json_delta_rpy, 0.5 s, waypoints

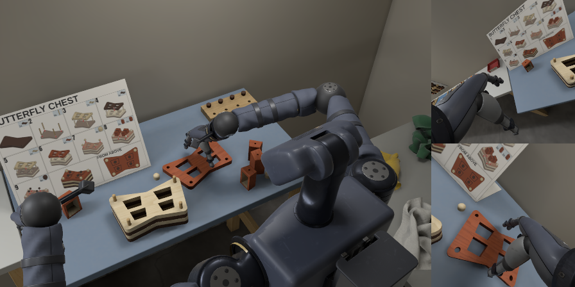R 582 -73 54, 0 0 -100, 99 11 0, 96, tips 15 -12 123, 24 106 124, 6 106 125, -10 40 66, -21 39 60. L 421 451 252, 1 0 -100, -100 -10 -1, 96, tips 15 13 123, 24 -105 124, 6 -106 126, -10 -40 66, -21 -39 59. Base. Camera -297 500 1147, 57 -42 -71, -58 -81 1

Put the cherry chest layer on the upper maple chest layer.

{"right": {"position": {"x": 0.2, "y": 0.0, "z": -39.9}, "thumb": {"thumb_x": 0.1, "thumb_y": -0.1, "thumb_z": 0.0}, "index": {"index_x": -0.1, "index_y": -0.8, "index_z": 0.4}, "middle": {"middle_x": -0.1, "middle_y": 0.2, "middle_z": 0.0}, "ring": {"ring_x": -0.1, "ring_y": 0.0, "ring_z": 0.1}, "little": {"little_x": 0.3, "little_y": 0.0, "little_z": 0.1}}, "left": {"position": {"x": -0.3, "y": -0.6, "z": -0.2}, "thumb": {"thumb_x": 0.1, "thumb_y": -0.4, "thumb_z": -0.3}, "index": {"index_x": 0.1, "index_y": 0.4, "index_z": 0.6}, "middle": {"middle_x": 0.0, "middle_y": -0.2, "middle_z": 0.0}, "ring": {"ring_x": -0.1, "ring_y": -0.2, "ring_z": -0.5}, "little": {"little_x": 0.2, "little_y": 0.0, "little_z": 0.1}}}
